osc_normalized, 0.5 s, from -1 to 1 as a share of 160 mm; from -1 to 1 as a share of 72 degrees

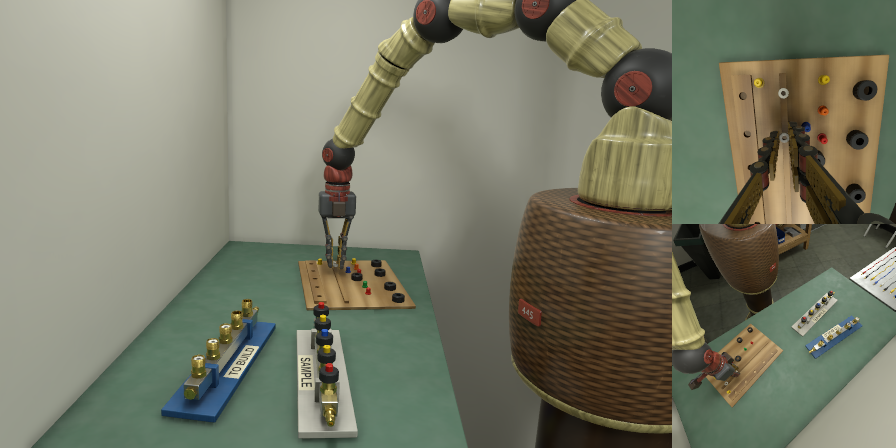R 382 -587 886, 0 0 -100, -99 15 0, 13. Base. Camera 771 769 1333, -27 -93 -24, -96 27 3

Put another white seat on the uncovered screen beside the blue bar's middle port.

[0.298, 0.385, 0.435, -0.001, -0.002, 0.108, 0.85, 0.000, 0.000, 0.000]
